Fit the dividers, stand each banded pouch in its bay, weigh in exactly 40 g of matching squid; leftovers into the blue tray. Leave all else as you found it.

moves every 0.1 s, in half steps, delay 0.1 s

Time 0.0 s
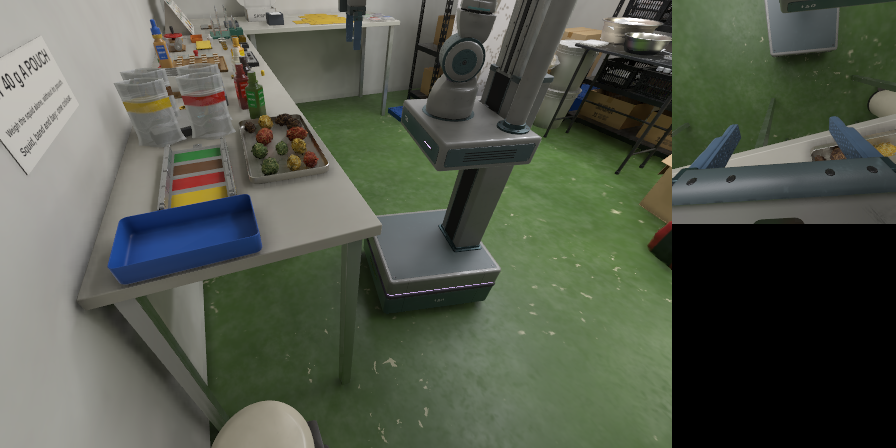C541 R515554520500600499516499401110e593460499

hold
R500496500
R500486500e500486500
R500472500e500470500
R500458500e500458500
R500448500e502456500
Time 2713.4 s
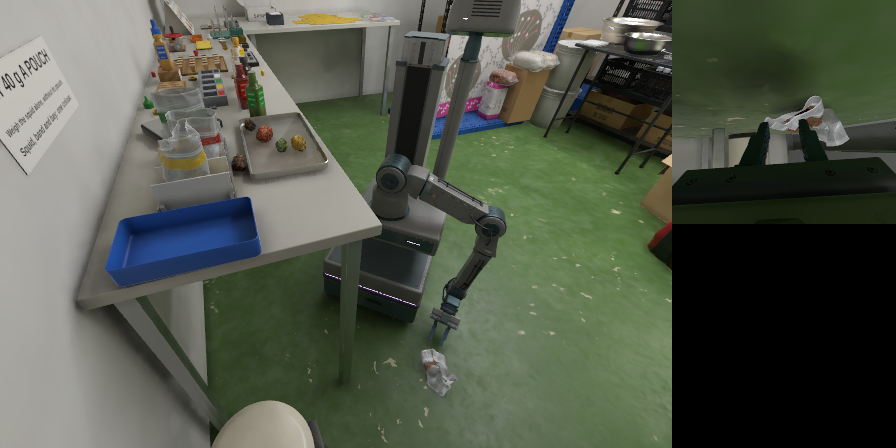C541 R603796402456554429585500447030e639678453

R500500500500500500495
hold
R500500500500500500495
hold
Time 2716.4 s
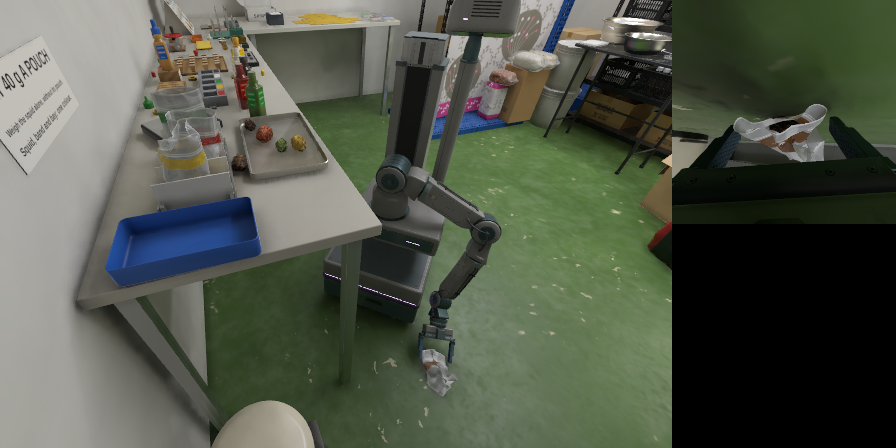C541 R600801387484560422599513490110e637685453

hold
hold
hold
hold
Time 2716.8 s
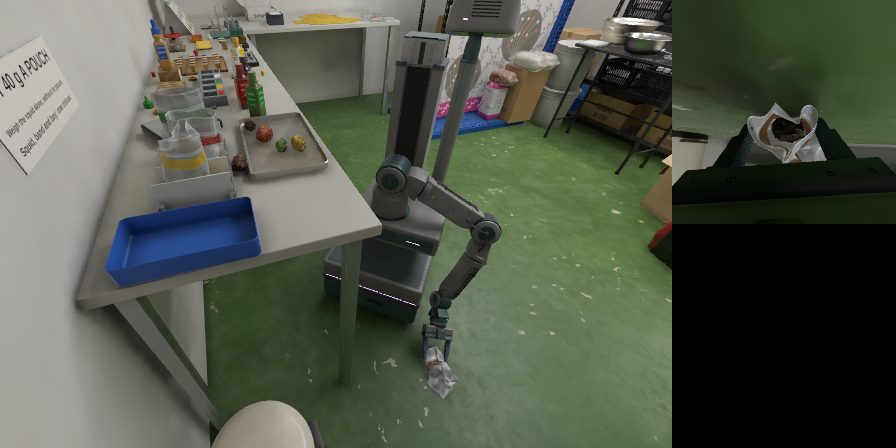C541 R600802387484560422599513490074e637685453

hold
hold
hold
hold
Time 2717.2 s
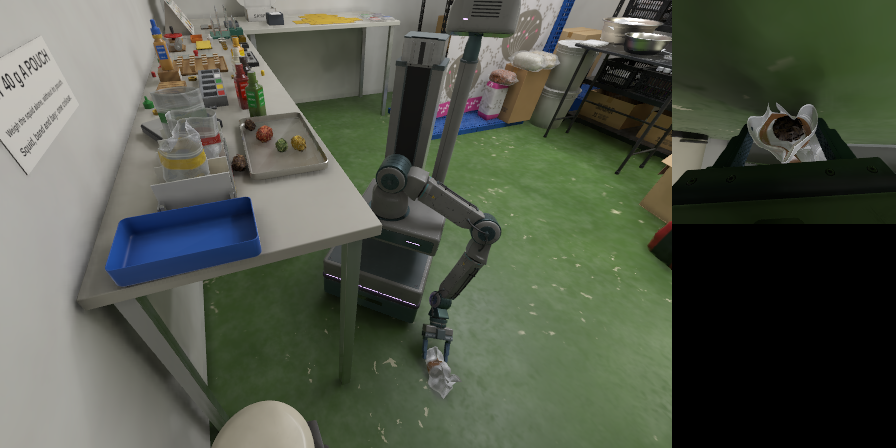C541 R600802387484560422599513490074e637685453

hold
hold
R502498500
hold
hold
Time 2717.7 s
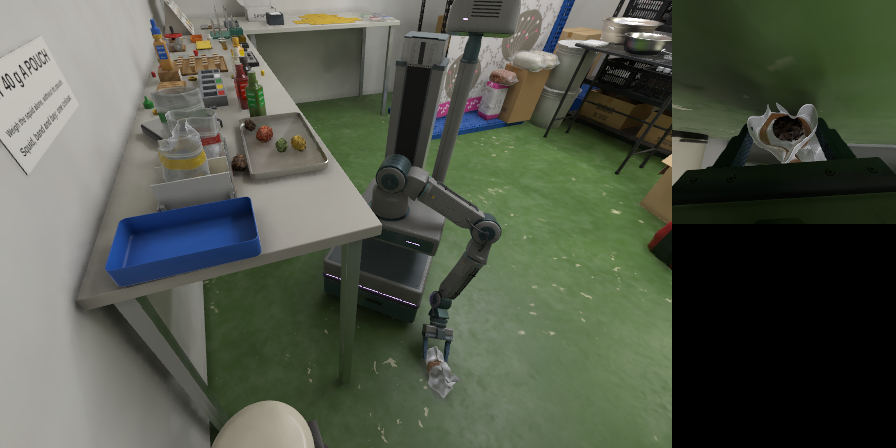C541 R601801387484560422599513490074e637685453

hold
hold
hold
hold
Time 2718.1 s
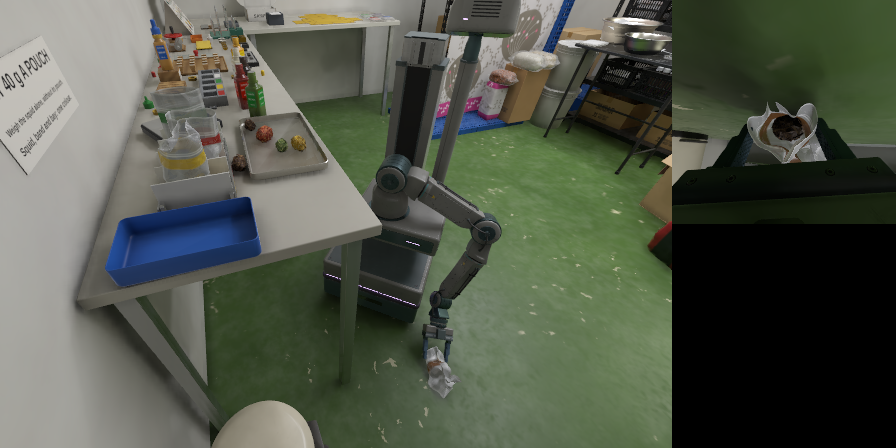C541 R601801387484560422599513490074e637685453

hold
hold
hold
hold
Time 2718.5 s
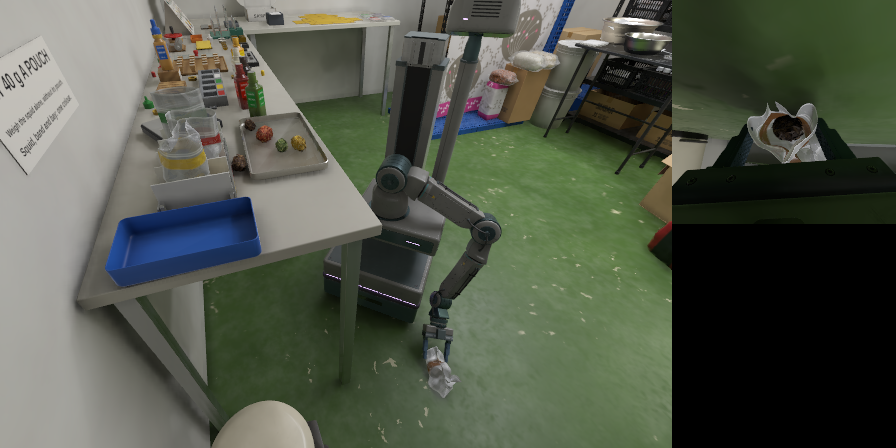C541 R601801387484560422599513490074e637685453

hold
hold
hold
hold
hold
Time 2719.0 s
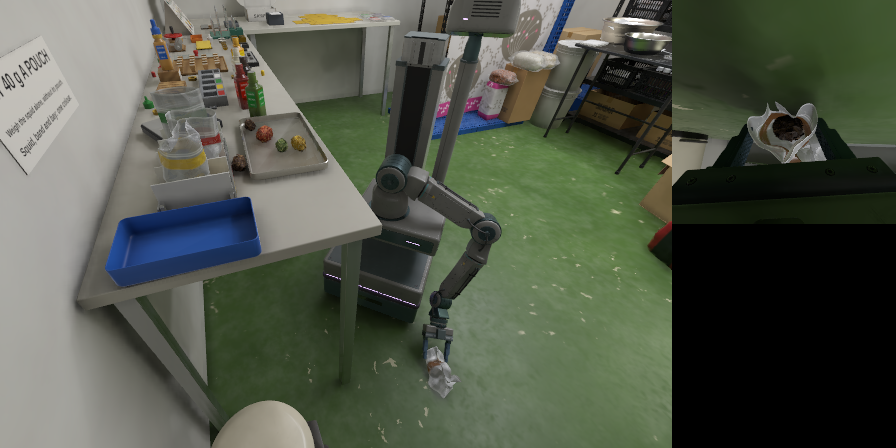C541 R601801387484560422599513490074e637685453

hold
hold
hold
hold
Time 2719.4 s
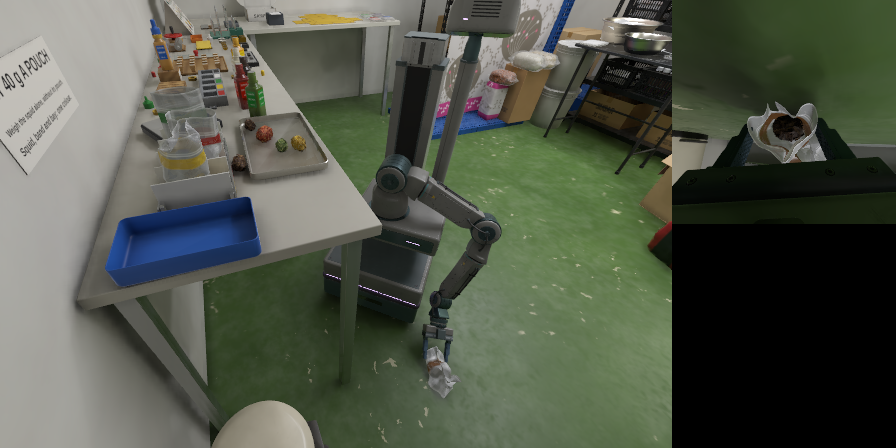C541 R601801387484560422599513490074e637685453

hold
hold
hold
hold
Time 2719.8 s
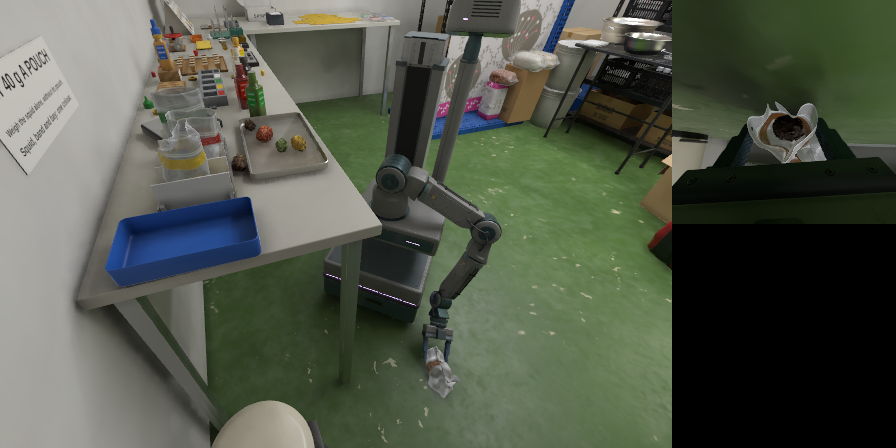C541 R601801387484560422599513490074e637685453

hold
hold
hold
hold
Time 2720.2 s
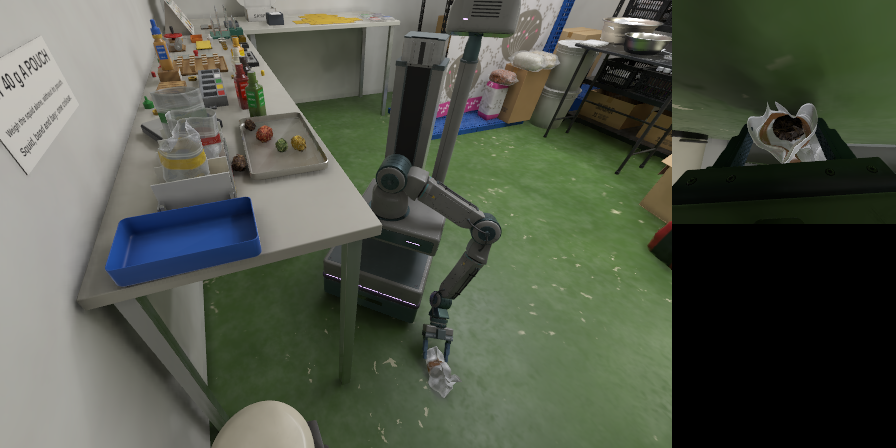C541 R601801387484560422599513490074e637685453

hold
hold
hold
hold
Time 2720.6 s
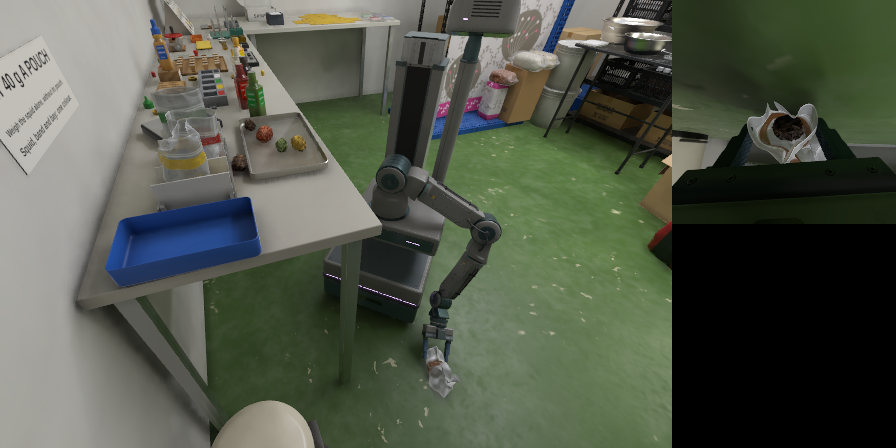C541 R601801387484560422599513490074e637685453

hold
hold
hold
hold
hold
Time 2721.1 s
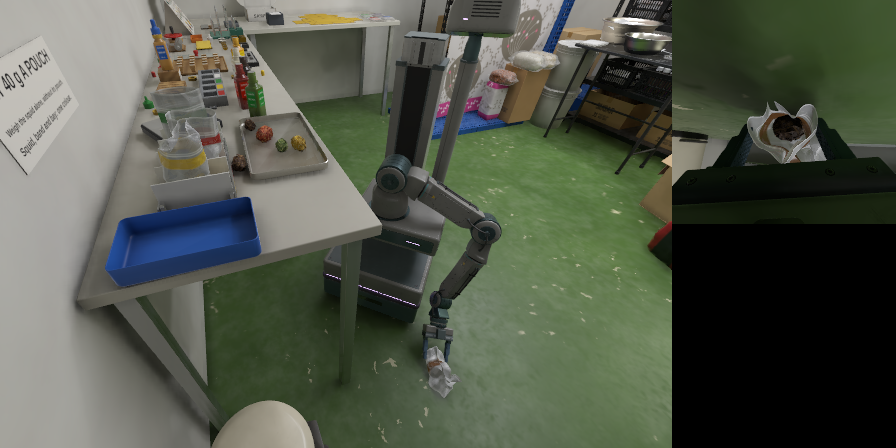C541 R601801387484560422599513490074e637685453

hold
hold
hold
hold
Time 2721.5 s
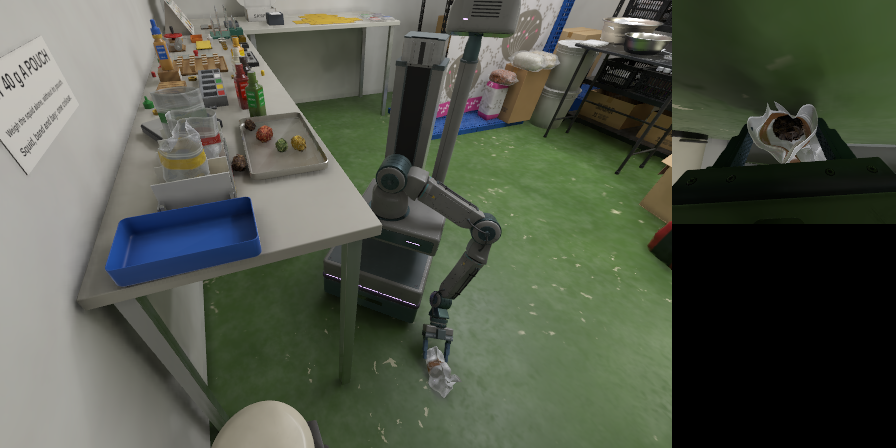C541 R601801387484560422599513490074e637685453

hold
hold
hold
hold
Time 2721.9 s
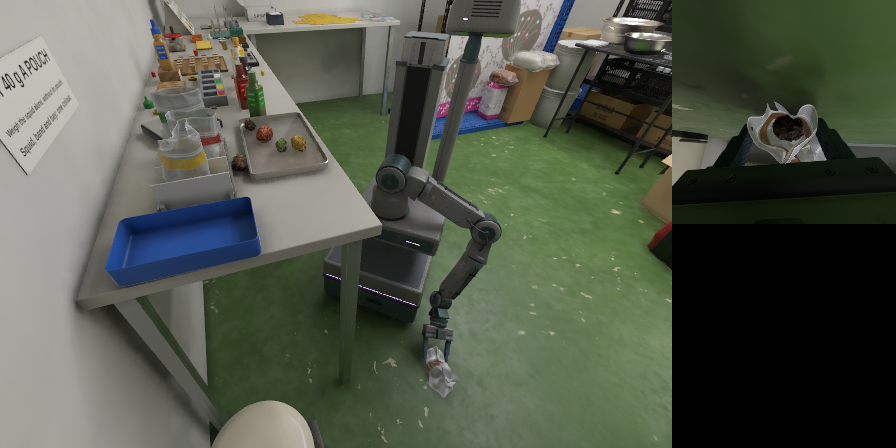C541 R601801387484560422599513490074e637685453

hold
hold
hold
hold
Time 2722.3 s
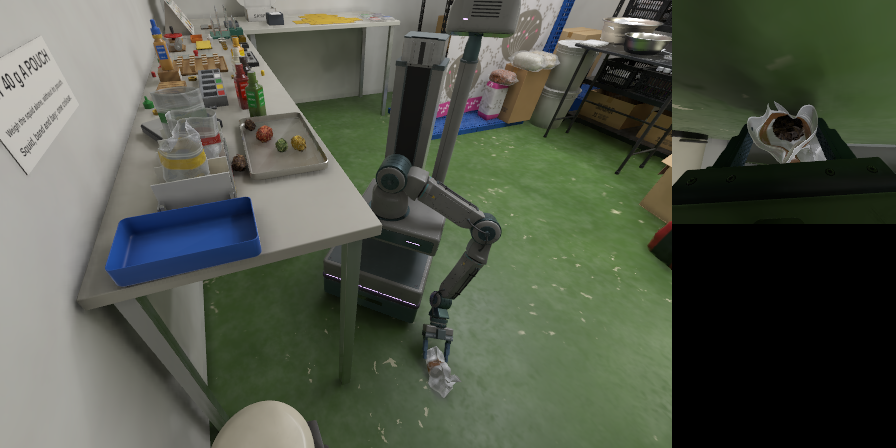C541 R601801387484560422599513490074e637685453

hold
hold
hold
R498498500500500500490
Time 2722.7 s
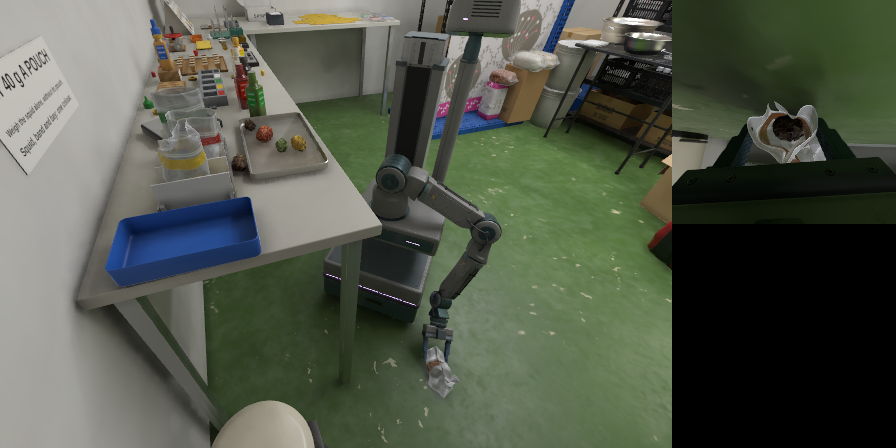C541 R601801387484560422599513490074e637685453

R498496500500500500490
R498496500500500500490
R500498500500500500490
R500500500500500500490
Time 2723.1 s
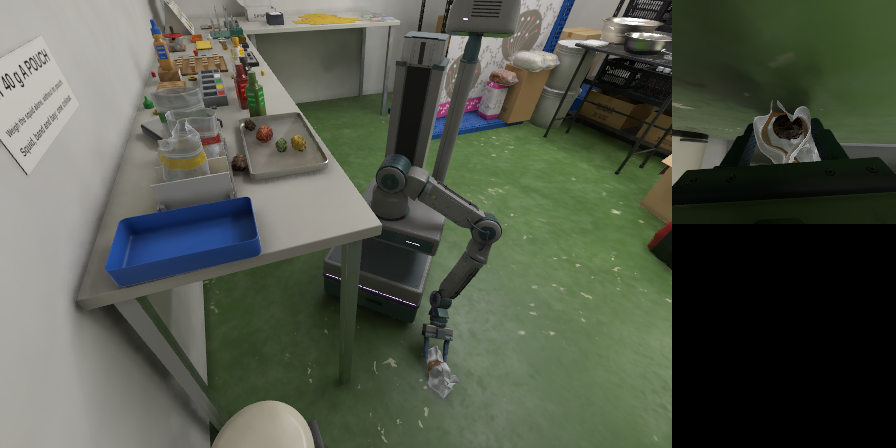C541 R600801387484560422599513490064e637685453

R500500500500500500490
R500500500500500500490
R500500500500500500497
hold
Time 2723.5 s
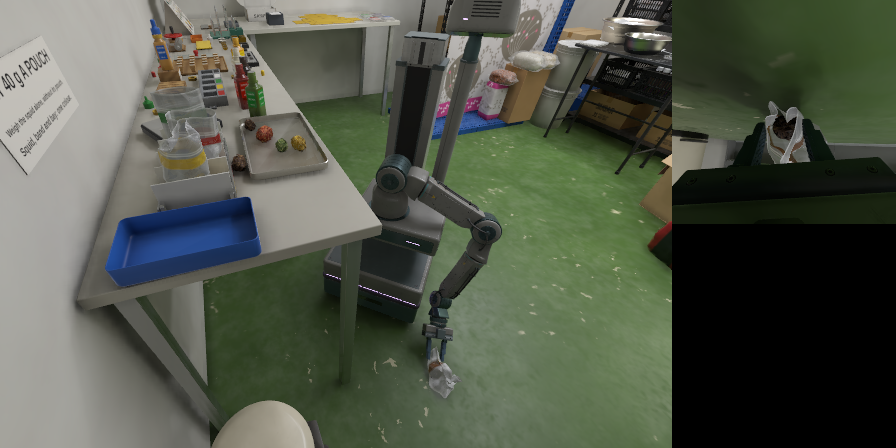C541 R600801387484560422599513490044e637684453

hold
hold
hold
hold
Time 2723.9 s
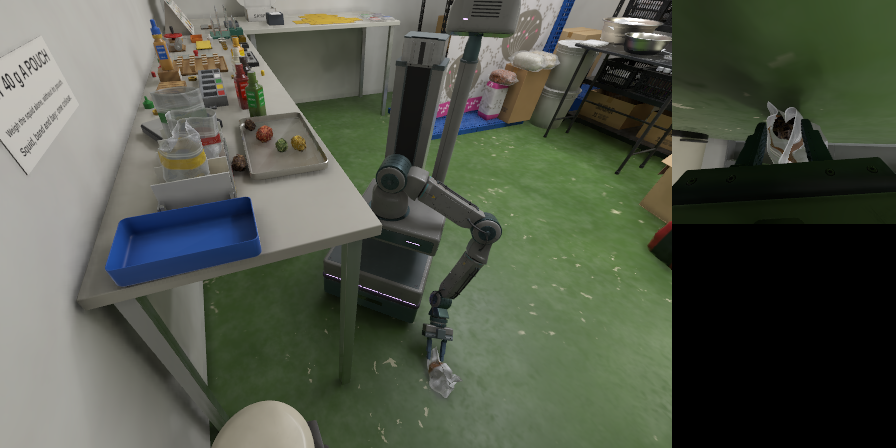C541 R600801387484560422599513490042e637685453

hold
hold
hold
hold
hold
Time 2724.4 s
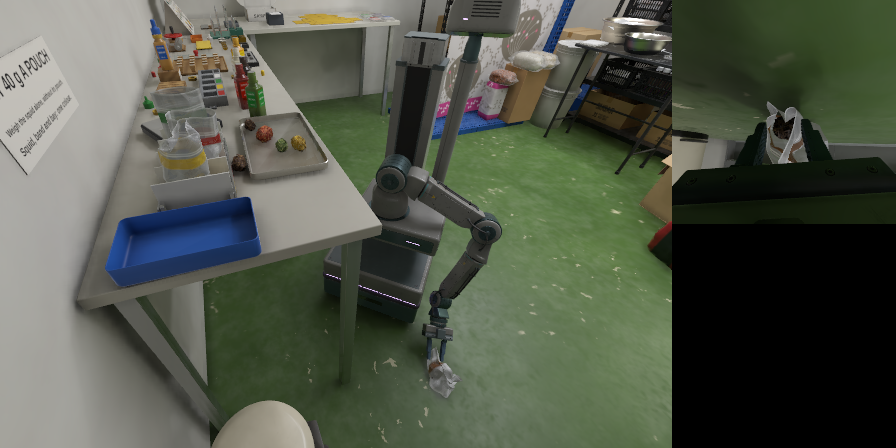C541 R600801387484560422599513490042e637685453

R500500500500500500540
R500500500500500500540
R500500500500500500540
R500500500500500500530
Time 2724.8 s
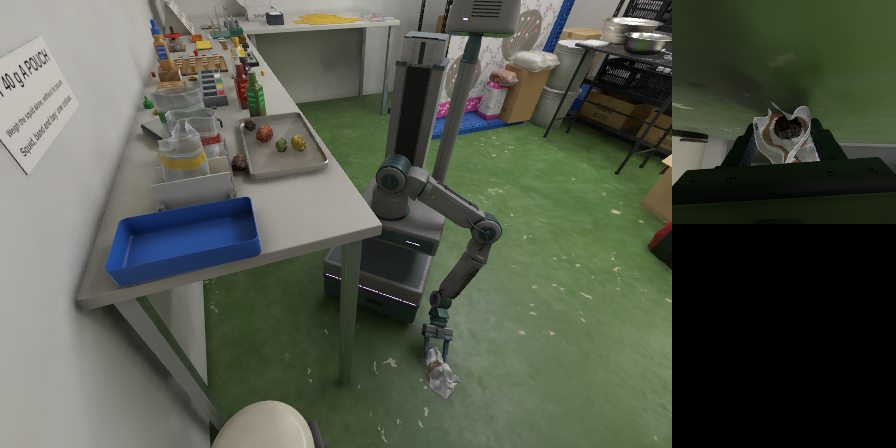C541 R600801387484560422599513490062e637685453

hold
hold
hold
hold
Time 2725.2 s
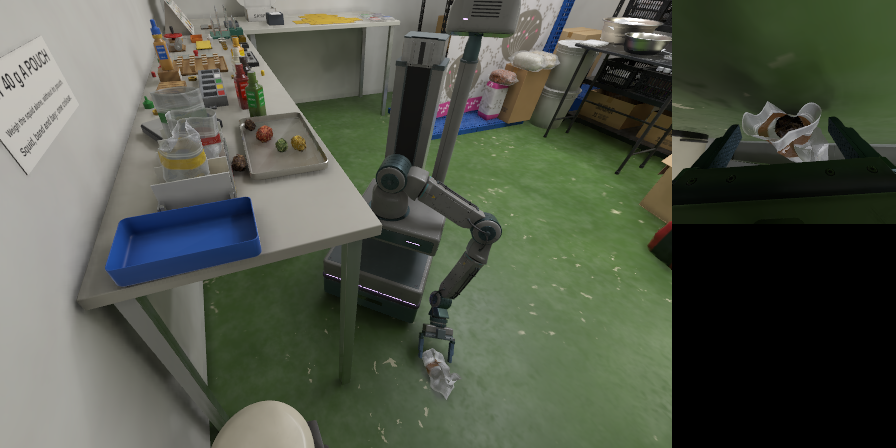C541 R600801387484560422599514490108e637685453

hold
hold
hold
hold
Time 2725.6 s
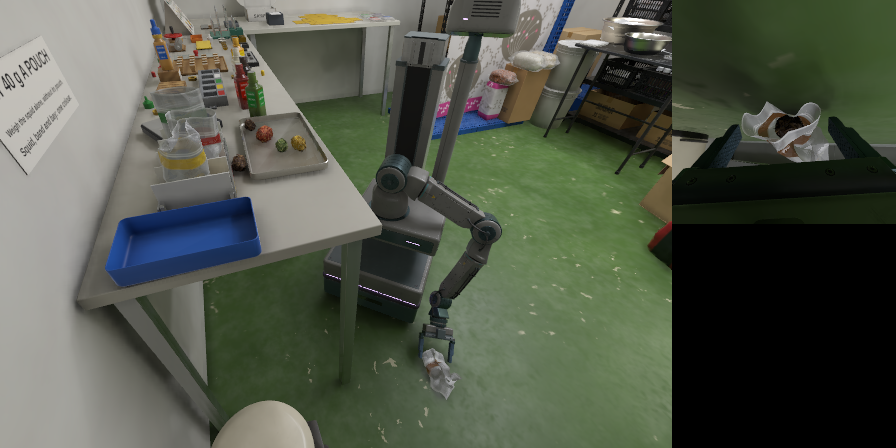C541 R600801387484560422599514490108e637685453

hold
hold
hold
hold
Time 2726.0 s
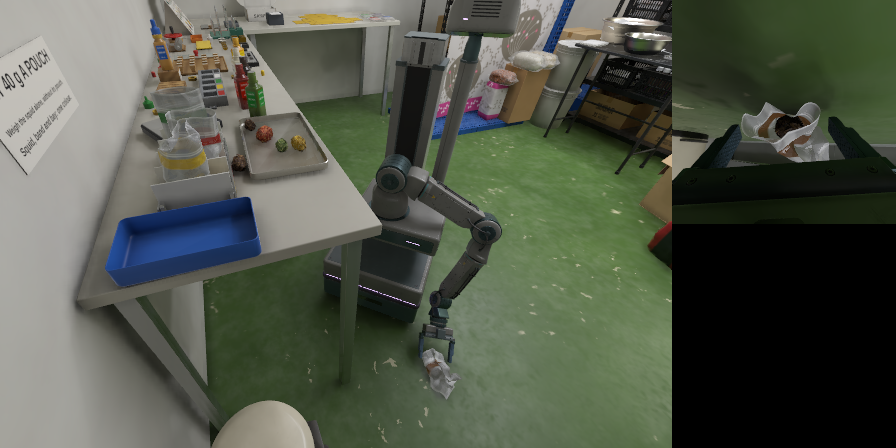C541 R600801387484560422599514490108e637685453

hold
hold
hold
hold
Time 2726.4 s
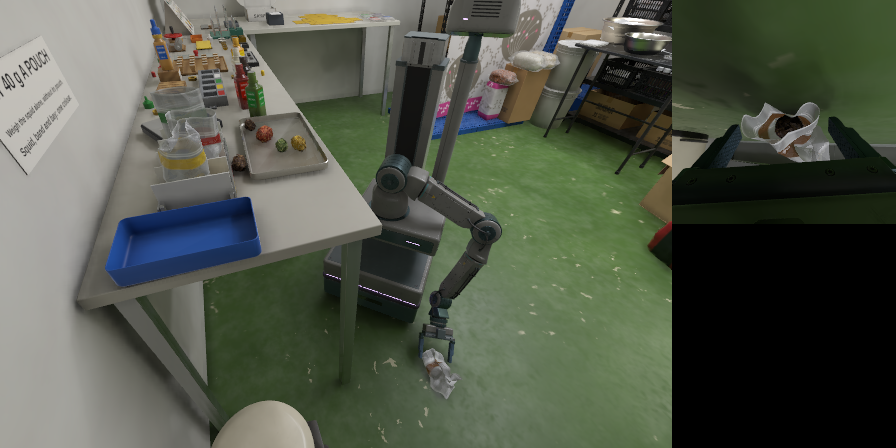C541 R600801387484560422599514490108e637685453

hold
hold
hold
hold
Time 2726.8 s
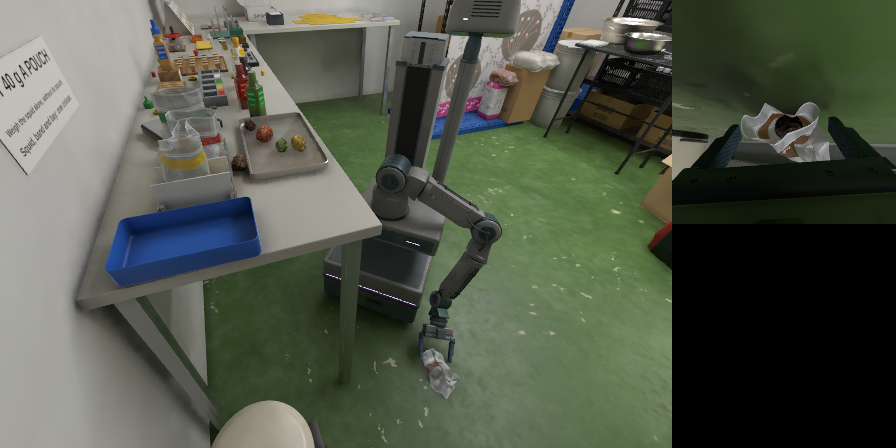C541 R600801387484560422599514490108e637685453

hold
hold
hold
hold
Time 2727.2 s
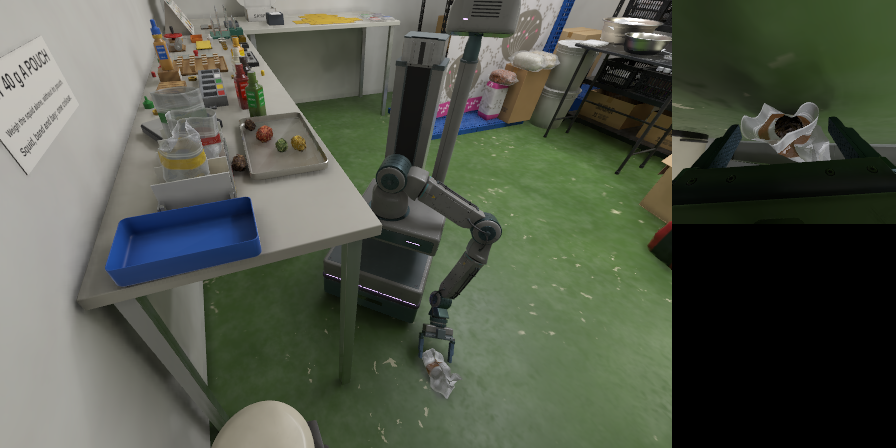C541 R600801387484560422599514490108e637685453

hold
hold
hold
hold
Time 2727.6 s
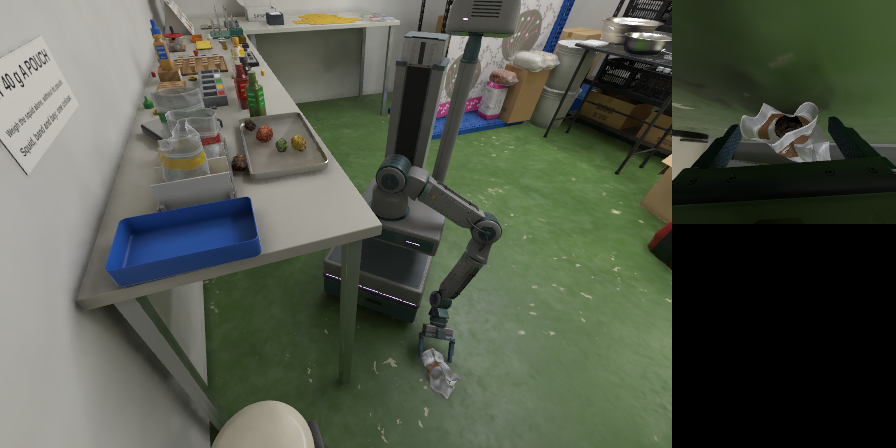C541 R600801387484560422599514490108e637685453

hold
hold
hold
hold
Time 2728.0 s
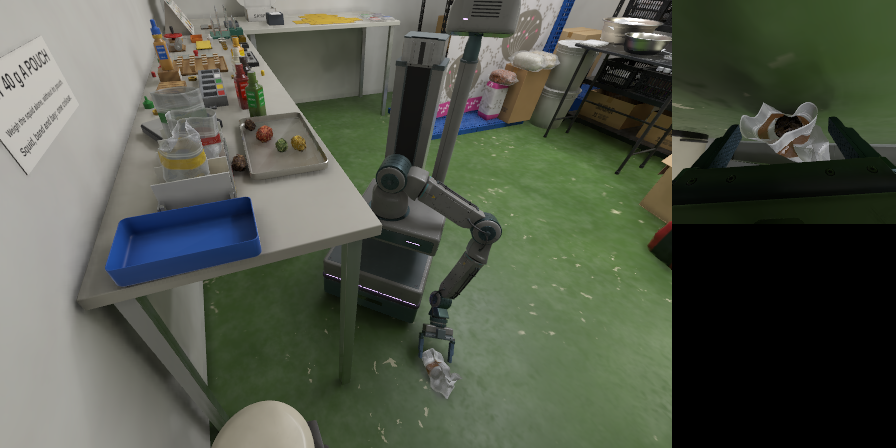C541 R600801387484560422599514490108e637685453

hold
hold
hold
hold
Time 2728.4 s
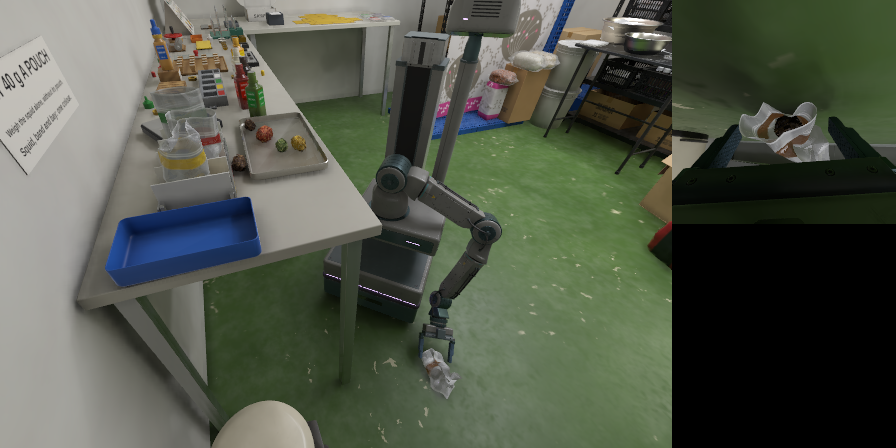C541 R600801387484560422599514490108e637685453

hold
hold
hold
hold
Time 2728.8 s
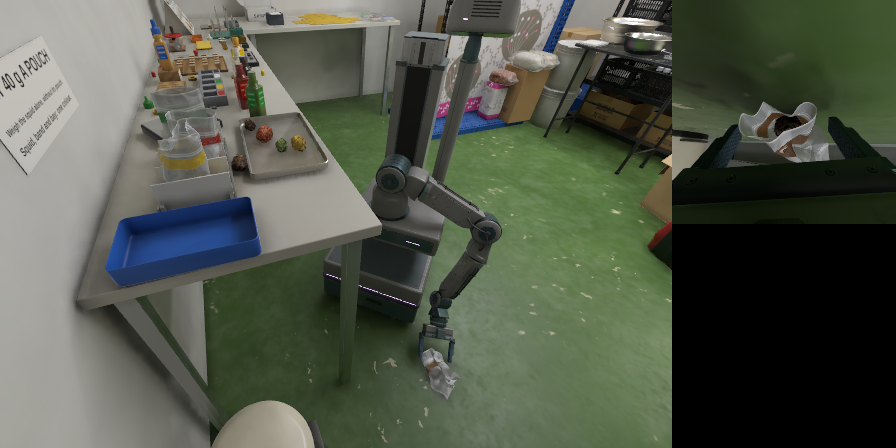C541 R600801387484560422599514490108e637685453

hold
hold
hold
hold
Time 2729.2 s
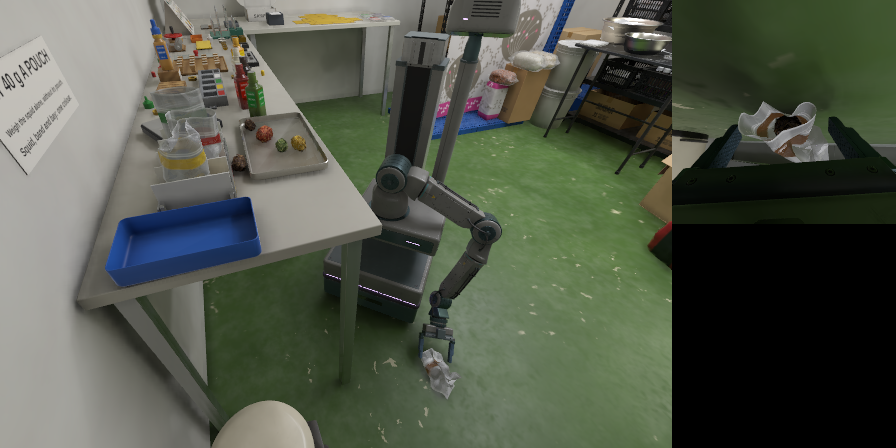C541 R600801387484560422599514490108e637685453

hold
hold
hold
hold
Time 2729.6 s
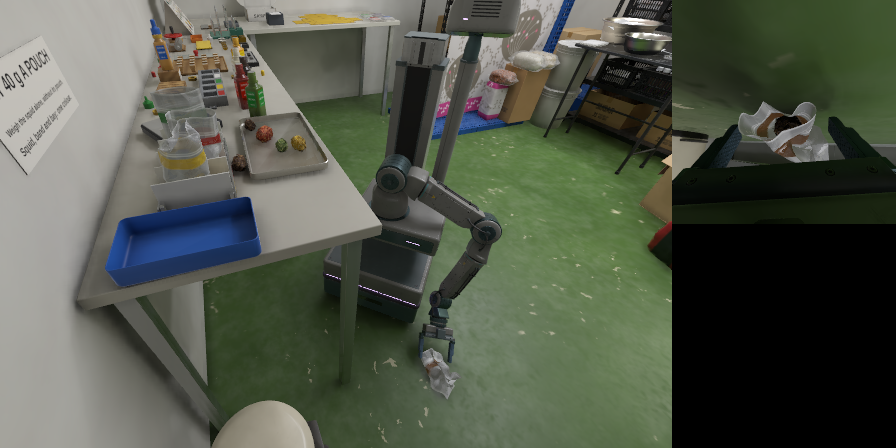C541 R600801387484560422599514490108e637685453

hold
hold
hold
hold
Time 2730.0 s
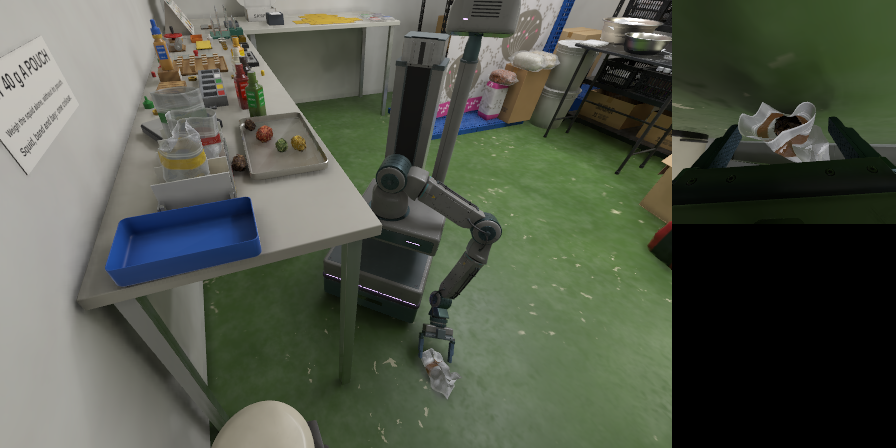C541 R600801387484560422599514490108e637685453

R501498504500502500500
R499494523498512499500
R501490545495524495500
R501488557492530494500
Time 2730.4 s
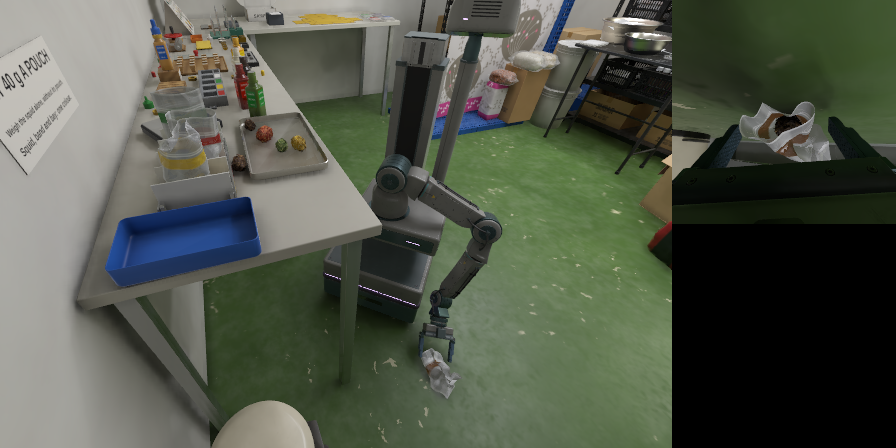C541 R600800388482560422598513487108e637684453

R501488553492528494500e513484521
R500492535497518497500e510490516
Re503496505
R499500502
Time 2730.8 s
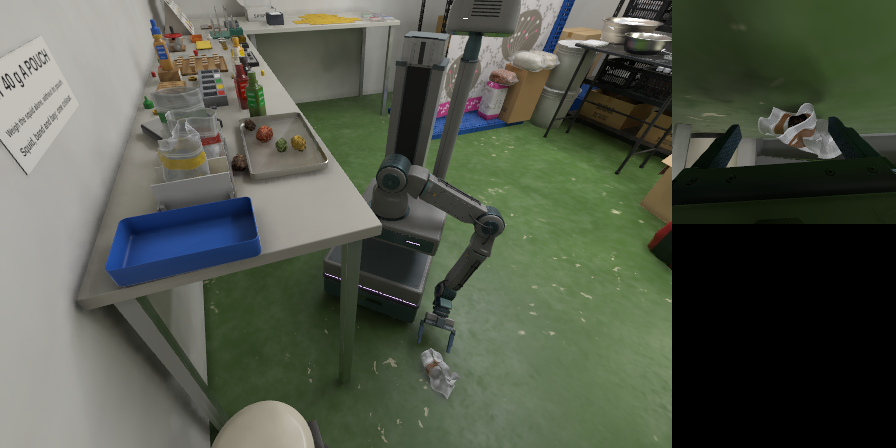C541 R600798398471557424595508470108e640681458

R498500500500500500460
R498500500500500500460
R500500500500500500460
R500500500500500500460
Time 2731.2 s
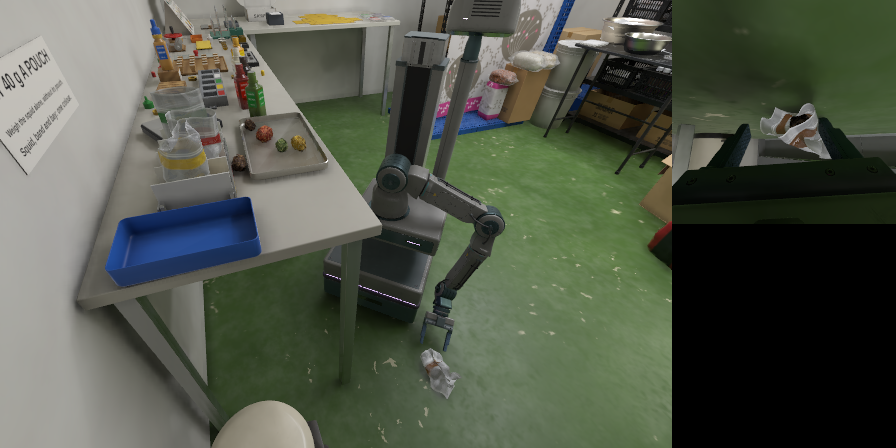C541 R600798399470558424595509469069e640681458

R500500500500500500460
R500500500500500500477
hold
hold
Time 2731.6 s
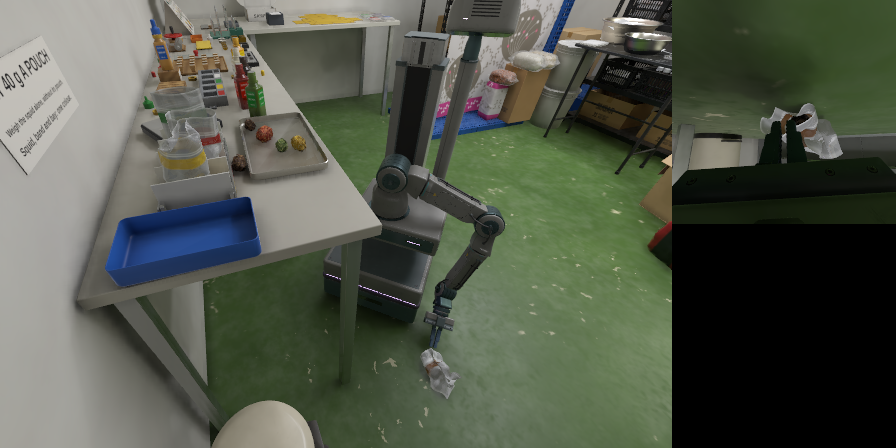C541 R600798399470558424595509469004e640681458

R500500498
R499504496500496500500
R500508492500494500500
R501506494500494500500
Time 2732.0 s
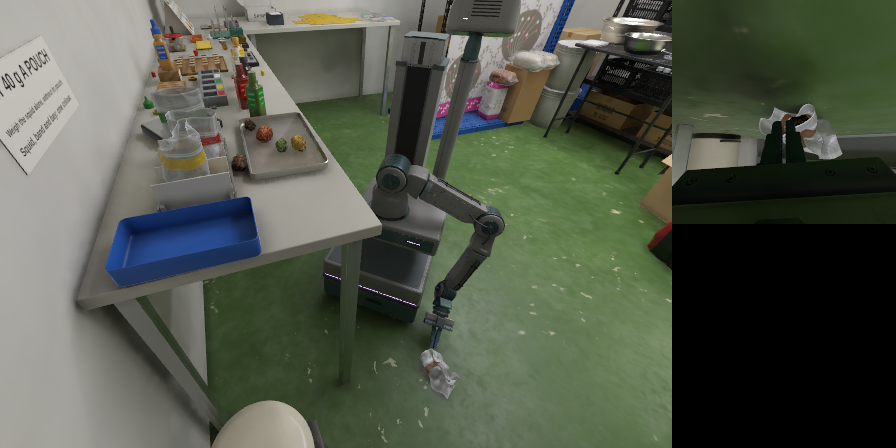C541 R600799398471558423595509471004e640681457

hold
hold
hold
hold
R496510474497494497495
